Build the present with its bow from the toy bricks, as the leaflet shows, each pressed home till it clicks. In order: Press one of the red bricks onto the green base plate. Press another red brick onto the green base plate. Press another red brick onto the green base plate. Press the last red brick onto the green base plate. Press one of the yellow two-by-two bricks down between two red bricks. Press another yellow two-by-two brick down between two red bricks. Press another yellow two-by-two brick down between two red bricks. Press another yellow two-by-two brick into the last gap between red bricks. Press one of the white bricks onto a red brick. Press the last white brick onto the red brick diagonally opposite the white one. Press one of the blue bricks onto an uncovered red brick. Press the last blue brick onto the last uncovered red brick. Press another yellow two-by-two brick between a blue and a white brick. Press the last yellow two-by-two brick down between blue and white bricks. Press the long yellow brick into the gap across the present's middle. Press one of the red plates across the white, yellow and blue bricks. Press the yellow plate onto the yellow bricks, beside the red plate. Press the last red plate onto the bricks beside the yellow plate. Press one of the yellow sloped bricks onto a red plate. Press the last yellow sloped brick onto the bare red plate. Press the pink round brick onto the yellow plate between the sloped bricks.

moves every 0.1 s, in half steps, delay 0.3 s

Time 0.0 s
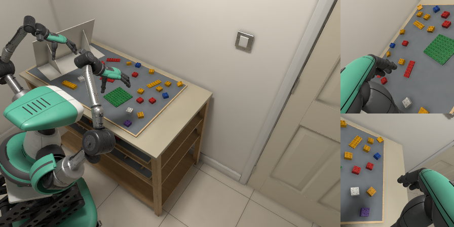C546 R440693478500600501586500551096t515488623i521606624m504606625r487607622l472604602e437692397 L362694541499600500414499449096t515512623i521394624m504394625r487393622l472396602e281704524

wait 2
R500502500 L500502500
Re502492494 Le494494504
Re504484490 Le488488505
Re503480486 L500500500e484484507
R500504500e503480486 Le486486509
Re501476484 Le484484509
Re501472482 Le484482511
Re501470480 Le482482511
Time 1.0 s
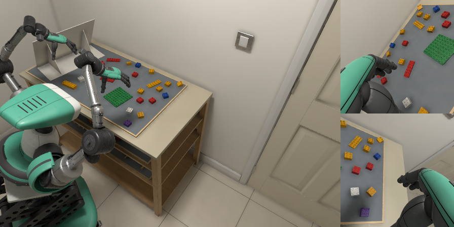C546 R440693478500600501586499551096t515488623i521606624m504606625r487607622l472604602e437689395 L362694541499600500414499449096t515512623i521394624m504394625r487393622l472396602e279702524

Re499468480 L498502500e482480511
Re499466480 Le482480511
Re497464480 Le485480513
Re495464482 Le487480513
Re495464482 Le486480509
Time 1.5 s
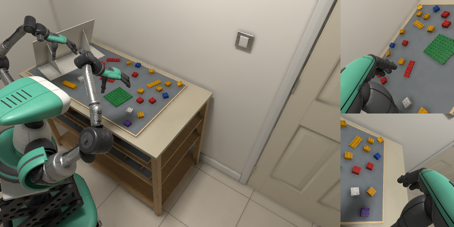C546 R440693478500600501586499551096t515488623i521606624m504606625r487607622l472604602e437679390 L362694541499600500414499449096t515512623i521394624m504394625r487393622l472396602e274696527

R500500498e495464482 L500500500e484476503
Re493464484 Le482470497
Re493466486 Le480464491
Re493468488 Le477460487
R500498500e494470490 L500498502500498500500e479460485
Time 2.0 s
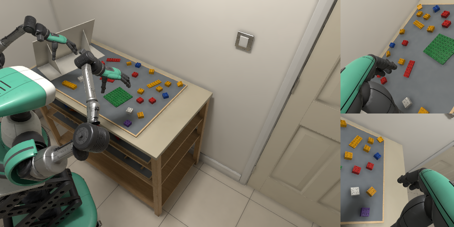C546 R440693478500600500586500551096t515488623i521606624m504606625r487607622l472604602e435669385 L362694541499600500414499449096t515512623i521394624m504394625r487393622l472396602e269690529

Re496474492 Le481462487
Re496478494 L498500500e484468491
R500496500 L498496500e486472491
Le492480492
hold
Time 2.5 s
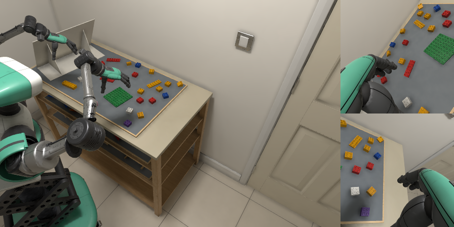C546 R440693478500600500586500551096t515488623i521606624m504606625r487607622l472604602e434663383 L362694541499600500414499448096t515512623i521394624m504394625r487393622l472396602e265682526

R500496500e498492496 Le496492498
R500496500
hold
hold
hold
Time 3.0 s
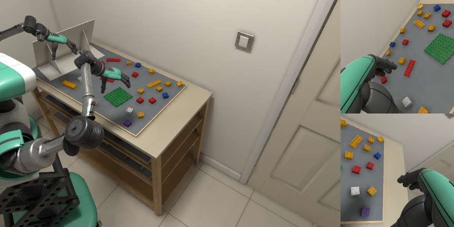C546 R440693478500600500586500551096t515488623i521606624m504606625r487607622l472604602e434659382 L363694541499600500414499448096t515512623i521394624m504394625r487393622l472396602e262677524

hold
hold
Li501500500r500505501
Lm501500500r500528499l501515506
Li502500500m502500500r501559478l505546502
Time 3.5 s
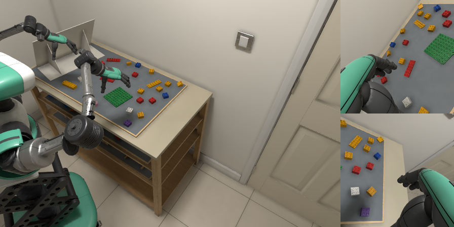C546 R440693478500600500586500551096t515488623i521606624m504606625r487607622l472604602e434660382 L362694541499600500414499448096t515512623i521394624m504394625r487393622l472396602e262677524

Lr502557452l507562477
Lr503531449l505544453
Ll502515461
Ll500500480
hold
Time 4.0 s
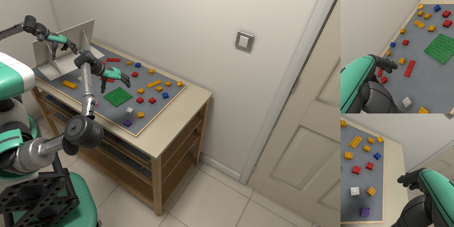C546 R440693478500600500586500551096t515488623i521606624m504606625r487607622l472604602e434660382 L362694541499600500414499448096t515512623i523395624m506394625r490459586l478456592e262677524

R502498496 L504500498t500496501i500507501m500504500r500500499l501500497
R503496488 L514506497t500490501i500513501m500510500
R509494474502500498500 L530514495500498500500t500489501i501514500m500512500
R518492453504500496500 L550524492500496500500t500487500i501511500m500512500
R525492439504500494500 L568532489500496502500t500488500i500512500m500512500
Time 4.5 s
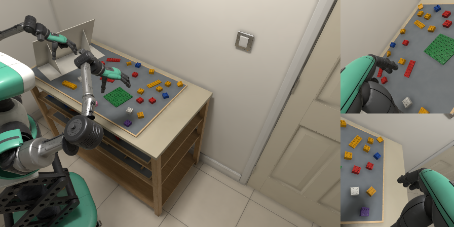C546 R440692477500600500586500551096t515488623i521606624m504606625r487607622l472604602e434660381 L363694540499600500414499448092t515507624i523403626m506399625r490460566l479461560e264677526

R529490431504500494500 L574538489500494502500t500488500i500513500m500512500
R529490429502500494500 L576540489500492500500t500487500i500506500m500512500e627606558
R531488421502500494500 L583540486500492500500i500505500m500505500
R532484411504500492500 L593542484502492500500t500497500m501505500
R536484402506500492500 L599548482502492500500t500501500i500501500m500501500
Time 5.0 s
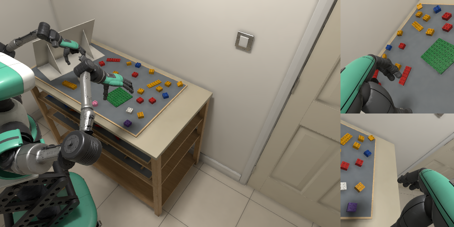C546 R446691464505600504586494551096t515488623i521606624m504606625r487607622l472604602e434662369 L378702539499600499417499445056t515490624i524421625m506417625r490460566l479461560e281691539

R538486402504500492500e470532405 L599550482502492500500t500491499i499505500m500506499r500500498l500500499
R538486404504500492500 L599548484502492500500t500498500i500501500m500502500r501500500l501500500
R536486406504498492500 L597550486502492498500
R536486404504498494500 L597548486502492498500r500500501
R536486402504500494500 L597550484502492498500i500499500e579514477
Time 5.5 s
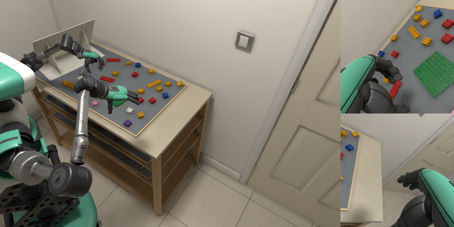C546 R456687437513599508585485551096t515488623i521606624m504606625r487607622l472604602e428672340 L405715534499600499422499438038t515479624i523426625m506425625r490460565l479461559e317710543

R538486404506500492500 L599550486502492498500e577510473
R538486406504500492500 L599550486502492498500
R532488415504500492500 L598550488500492498500
R527490427504500494500 L598548488500492498500
R520492447502500496500 L596550488502492498500
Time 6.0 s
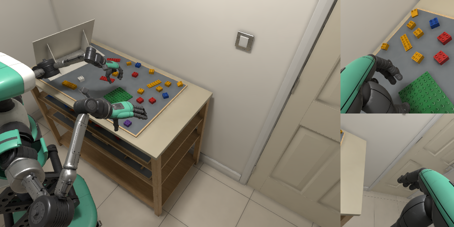C546 R465684415519597512583477551096t515488623i521606624m504606625r487607622l472604602e419682325 L429726530499600500426499433042t515482624i524424625m506425625r490460566l479461560e335714539

R514494465 L592548488502492498500
R507496484500500498500 L578546491502492498500
R502498494 L562540495500494498500
L540530498
L518518501500498498500
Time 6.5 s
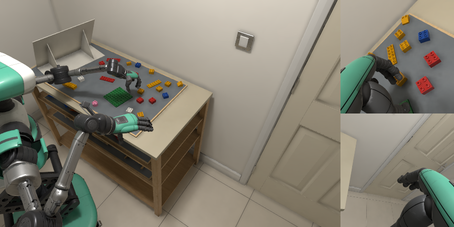C546 R472682399523596514582473550096t515488623i521606624m504606625r487607622l472604602e410689317 L456740526499600500432499427043t515482624i524424625m506425625r490460566l479461560e358715524

L506510504
hold
hold
R500500500
L498500500
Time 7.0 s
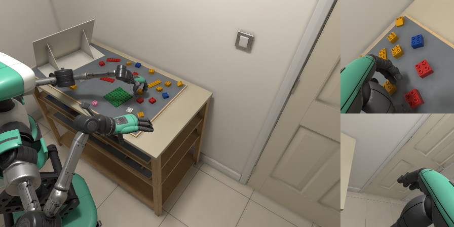C546 R472682399524596514582472550096t515488623i521606624m504606625r487607622l472604602e410690317 L462745526500600500433500426043t515482624i524424625m506425625r490460566l479461560e362715520

L498506500
L498516500
L496530500
L494540500
L494540500
L496530500
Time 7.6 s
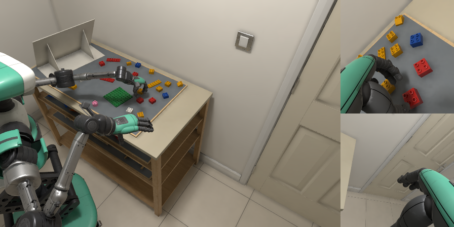C546 R472682399524596514582472550096t515488623i521606624m504606625r487607622l472604602e410690317 L461748525500600500433500426043t515482624i524424625m506425625r490460566l479461560e361717520

L498518498
hold
hold
hold
hold
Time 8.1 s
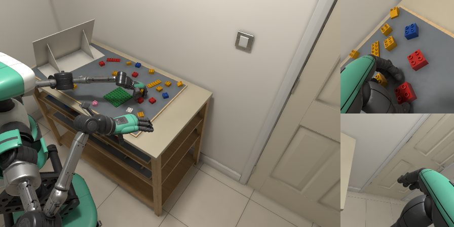C546 R472682399524596514582472550096t515488623i521606624m504606625r487607622l472604602e410690317 L461755525500600500433500426043t515482624i524424625m506425625r490460566l479461560e360720520

hold
hold
L500498500
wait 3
L498502500
L498506500
L498508500
L500508500
L500508500
L500510500
L500510500
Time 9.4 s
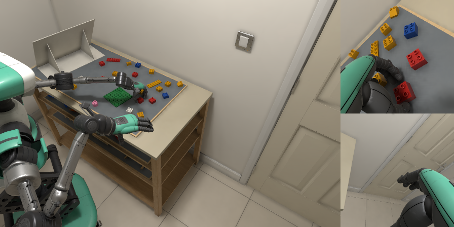C546 R472682399524596514582472550096t515488623i521606624m504606625r487607622l472604602e410690317 L461756525500600500433500426043t515482624i524424625m506425625r490460566l479461560e360721520

L500510500
L500500500
hold
hold
L498500500
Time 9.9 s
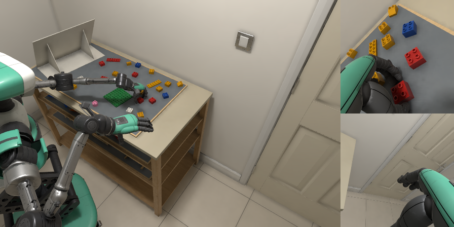C546 R471682399524596514582472550096t515488623i521606624m504606625r487607622l472604602e410690317 L461758525500600500433500426042t515482624i523425625m506425625r490460566l479461560e359722520

hold
hold
L500492496t500496500i500503500m500503500
L500486492t500495500i500505500m500505500
L500486492t500495500i500505500m500505500
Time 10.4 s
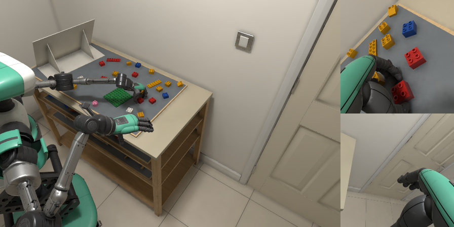C546 R472682399524596514582472550096t515488623i521606624m504606625r487607622l472604602e410690317 L461758525500600500433500426043t515482624i524424625m506425625r490460566l479461560e359722520

Lt500496500i500505500m500505500
Lt500496500i500505500m500505500
Lt500496500i500505500m500505500
Lt500499500i500501500m500501500
Lt501490498i499504499m500504498r500500499l500500499
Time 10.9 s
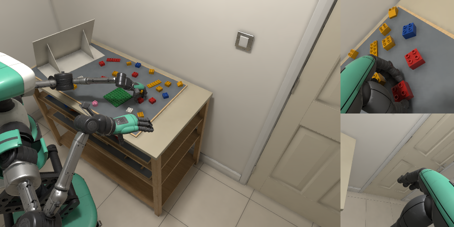C546 R472682399524596514582472550096t515488623i521606624m504606625r487607622l472604602e410690317 L460756524500600500433500426031t515477624i524430625m506430625r490460566l479461560e360721520

Lt501480494i499509497m500508496r500500497l500500497
Lt502473491i499512496m499512495
Lt502475492r500500497l501500497
Lt502475492i498513497m499513496r500500497
Lr500500497l501500498
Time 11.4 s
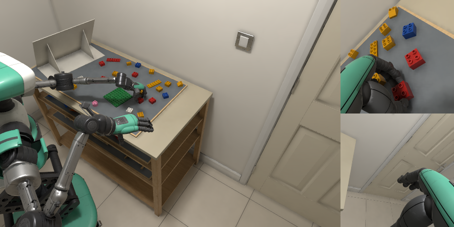C546 R472682399524596514582472550096t515488623i521606624m504606625r487607622l472604602e410690317 L461756524500600500433500426026t515474624i524433625m507433625r490460564l479461558e360721520

L500492500r500500497l500500498
L500486500
L498474500i499513496m500512495r500499497l500500498
L492464500
L478460505500502500500
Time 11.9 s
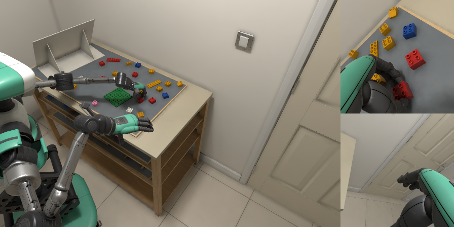C546 R472682399524596514582472550096t515488623i521606624m504606625r487607622l472604602e410690317 L461755524500600500433500426026t515474624i523433626m506433625r490460560l479461554e360721520

L462464508r499499499l500499499
L440476513500502500500
L423486517
L407494522r500499499l500499499
L401498522500502502500e412508548
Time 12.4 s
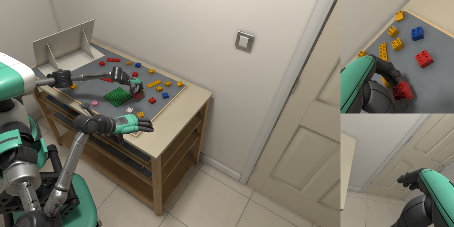C546 R472682399524596514582472550096t515488623i521606624m504606625r487607622l472604602e410690317 L455747525500600500432500426026t515474624i524433625m506433625r490459557l479460552e357719523

L399500522500504502500
L401502522r500498499
L413506520
L427512517498502502500
L448516512
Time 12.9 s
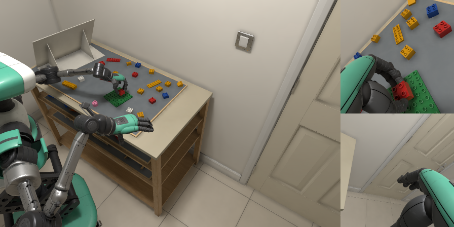C546 R472682399524596514582472550096t515488623i521606624m504606625r487607622l472604602e410690317 L430746531501600501431501428026t515474624i524433625m506433625r490458556l478459551e336723535

L468518507
L484516505
L494512502
L500506500
hold
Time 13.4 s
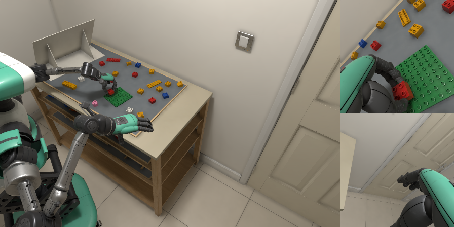C546 R472682399524596514582472550096t515488623i521606624m504606625r487607622l472604602e410690317 L415749534500600500430500428026t515474624i524433625m506433625r490457556l478459551e318722539

hold
hold
L500504496500500498500
L498508492
L498510492500498498500
L498508494
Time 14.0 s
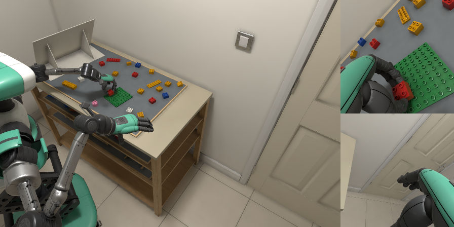C546 R472682399524596514582472550096t515488623i521606624m504606625r487607622l472604602e410690317 L415750534500600500430500428026t515474624i524433625m506433625r490457556l478459551e317723539

L500508498
L500508500
L500510500
L500510500
L500510500
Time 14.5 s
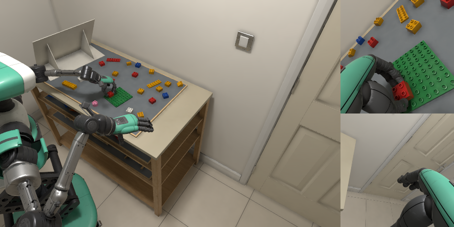C546 R472682399524596514582472550096t515488623i521606624m504606625r487607622l472604602e410690317 L415753533501600500431501428026t515474624i524433625m506433625r490457556l478459551e316724539

L498514500
L498518500498500500500
L500520500
L500518500
Lt504474491l500499500
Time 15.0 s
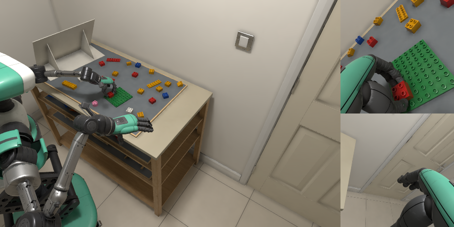C546 R471682399524596514582472550096t515488623i521606624m504606625r487607622l472604602e410690317 L415754533502600500431501428026t515474624i524434625m506434625r490457556l478459551e316724539

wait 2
L498510500t502487497i499506498m500506498
L498504500t500500501i500500501m500500501
L500502500t500501500i500499500m500499500l500501500
Lt500501500i500499500m500499500
L498494500t500501499i500498499m500498499
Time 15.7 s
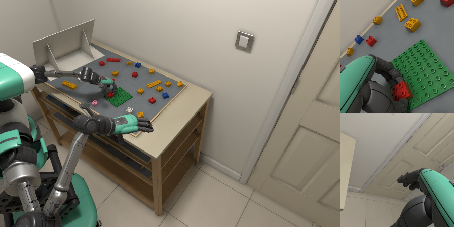C546 R471682399524596514582472550096t515488623i521606624m504606625r487607622l472604602e410690317 L415755533502600499431501428027t515475624i524433625m507433625r490457556l478458551e316724538

L498484500t500502500i500497500m500497500
L500470500t500504500i500495500m500495500r500502504l500500502
L500460504t500503500r500501503l501501503
L495456516500502500500r500502507l501502506e496478510
L488458535t500502500i500498500m500498500r500501504
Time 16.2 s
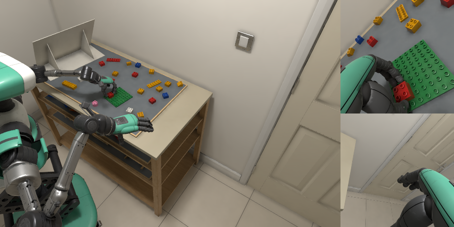C546 R472682399524596514582472550096t515488623i521606624m504606625r487607622l472604602e410690317 L415752533501600499431500428035t515479624i524429625m507429625r490457557l477459551e316724539

L480470557500504500500i500498500m500498500r500500504l500500503
L473480577500506500500i500498500r500500502l501500502
L468488591500506500500r500500502
L466494600500506500500l501500502
L464496602500506500500r500501501
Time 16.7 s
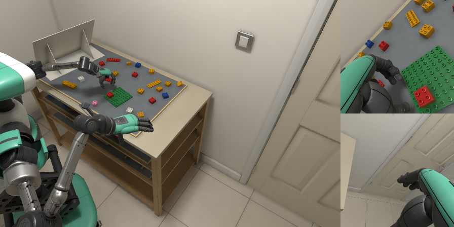C546 R472682399524596514582472550096t515488623i521606624m504606625r487607622l472604602e410690317 L411743544501600499429500430042t515482624i524425625m507425625r490459564l478461558e311718541

L464496602500506500500r500501501l500500501
L464496602502506500500r500501501
L466498602502506500500
L466496602500506500500e488482503
L464494602500506500500
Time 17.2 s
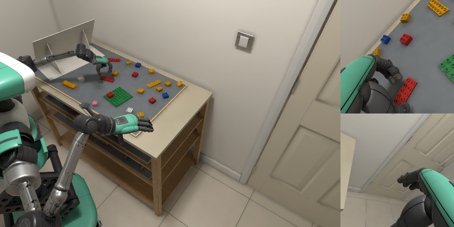C546 R472682399524596514582472550096t515488623i521606624m504606625r487607622l472604602e410690317 L402742571501600499425500434043t515482624i524424625m507425625r490460566l479461560e300712542

L464496602502506500500
L466498600502506500500
L468500597502504500500
L470502591502504500500
L475504573502504500500
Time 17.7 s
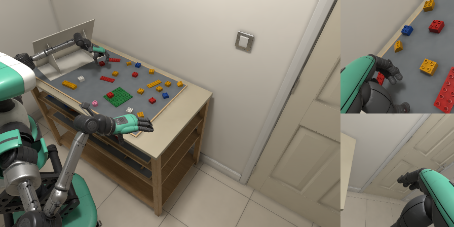C546 R472682399524596514582472550096t515488623i521606624m504606625r487607622l472604602e410690317 L393741598500600499421500439043t515482624i524424625m507425625r490460566l479461560e301709543

L480506553502504500500
L487508531
L495508514
hold
hold
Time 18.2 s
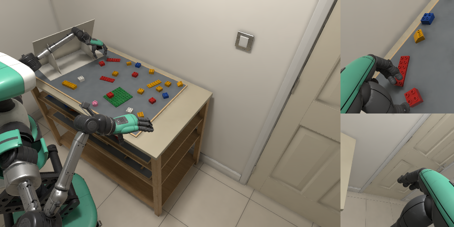C546 R472682399524596514582472550096t515488623i521606624m504606625r487607622l472604602e410690317 L387743615500600500419500442043t515482624i524424625m507425625r490460566l479461560e309710544

hold
L500500500
L500502500
L500508498
L500518494
L502532494
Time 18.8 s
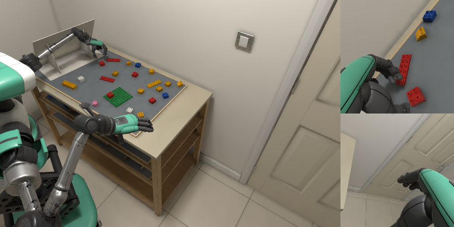C546 R472682399524596514582472550096t515488623i521606624m504606625r487607622l472604602e410690317 L387744616500600500419500442043t515482624i524424625m507425625r490460566l479461560e309710544

L502542494
L500542496
L500536498t500498500i500503500m500502500
L500526498t500495500i500505500m500505500
L500516500i500505500
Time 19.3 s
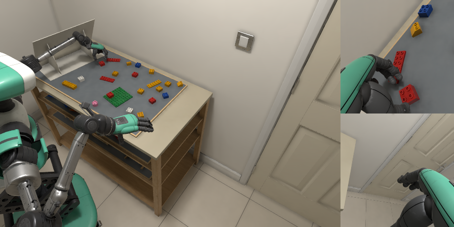C546 R472682399524596514582472550096t515488623i521606624m504606625r487607622l472604602e410690317 L387751615500600500419500442043t515482624i524424625m507425625r490460566l479461560e308712543

L500508500t500496500i500505500m500505500
Lt500496500i500505500m500505500
Li500505500m500505500
Lt500501500i500503500m500502500
Lt501491498i499504499m500503499r500500499l500500499
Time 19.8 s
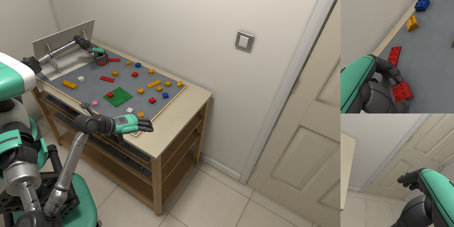C546 R472682399524596514582472550096t515488623i521606624m504606625r487607622l472604602e410690317 L387756615500600500419500442030t515477624i524431625m507431625r490460566l479461560e308714543

Lt502480495i499507498m499507497r500500497l500500497
Lt503473492i498511497m499511496l501500497
Lt502476492i499512496r500500497
Lt502475492i499514496m500513495r500500497l501499498
L498494500l501500498
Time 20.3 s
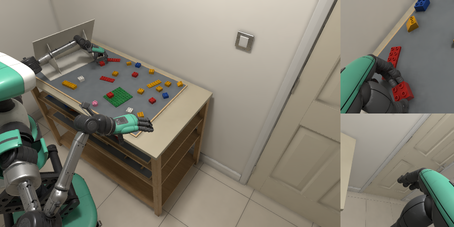C546 R472682399524596514582472550096t515488623i521606624m504606625r487607622l472604602e410690317 L387756615500600500419500442026t515474624i524433626m506433625r490460563l479461557e308714543

L498484500r500500497l500500498
L500468500l500500498
L500458498r500499497l500500498
L504450492
L507448482l500499498
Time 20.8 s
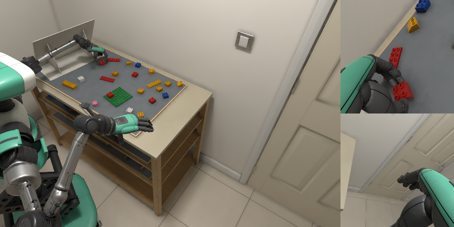C546 R472682399524596514582472550096t515488623i521606624m504606625r487607622l472604602e410690317 L387753615500600500419500442026t515474624i525434625m507433625r490460559l479460554e308713543

L514456465500498500500e486484503
L524468445t503475492r499499499e480488501
L533482424500496502500e478494499
L538494410498494502500r500499499l500499499
L542500402498494500500
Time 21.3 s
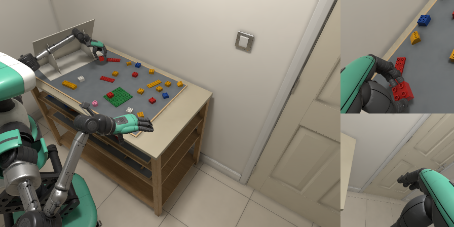C546 R472682399524596514582472550096t515488623i521606624m504606625r487607622l472604602e410690317 L390742609500600500419501441026t515474624i525434625m507433625r490459557l479459552e306710543

L542500400498494500500
L542500400r499498499
L544500400500496500500
L544500400500494500500
L544500400498494500500
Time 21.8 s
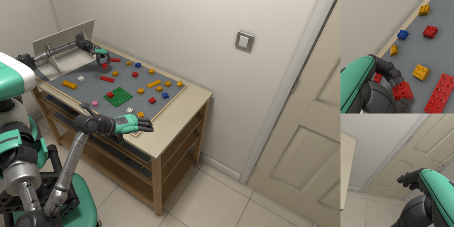C546 R472682399524596514582472550096t515488623i521606624m504606625r487607622l472604602e410690317 L401741582500600500423500437026t515474624i525434625m507433625r490458556l478458551e302711543

L544500398498494500500
L542500398500494500500
L542500400500494500500e552516494
L544500400
L544498400498496500500
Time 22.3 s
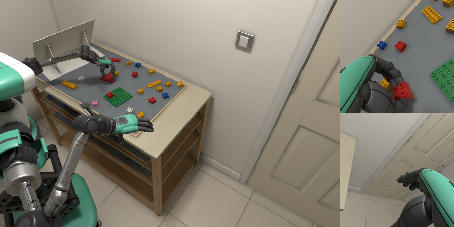C546 R472682399524596514582472550096t515488623i521606624m504606625r487607622l472604602e410690317 L412741556500600500426500432026t515474624i525434625m507433625r490457555l478458551e311716542

L542502402498494502500
L536506410500494502500
L533510422500496500500
L524520443t504475492i497513496
L514530463500498500500
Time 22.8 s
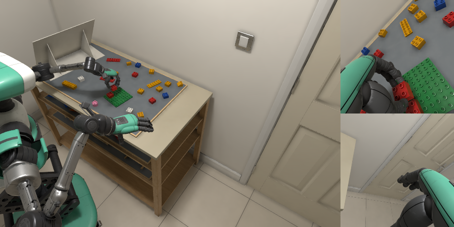C546 R472682399524596514582472550096t515488623i521606624m504606625r487607622l472604602e410690317 L423741530500600500430500429026t515474624i525434625m507433625r490457555l478458551e329721538

L505536484
L502534496
L500524500
L500516500
hold
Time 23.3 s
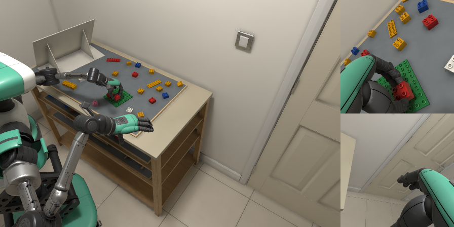C546 R472682399524596514582472550096t515488623i521606624m504606625r487607622l472604602e410690317 L427749521500600500431500427026t516475624i523434625m507434625r490457555l478458551e333726534

hold
hold
L498502502500502498500e492494506
L496506504500504498500
L494508504500506498500
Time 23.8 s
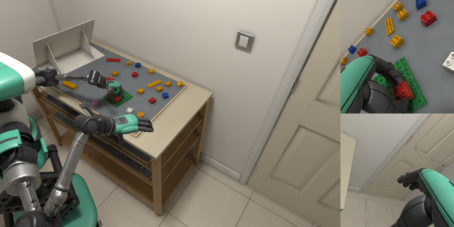C546 R472682399524596514582472550096t515488623i521606624m504606625r487607622l472604602e410690317 L427751521500600500431500427026t516475624i523434625m507434625r490457555l478458551e333726534

L496508504
L498508502
L500508500t501475492i499513496
L500508500
L500510500
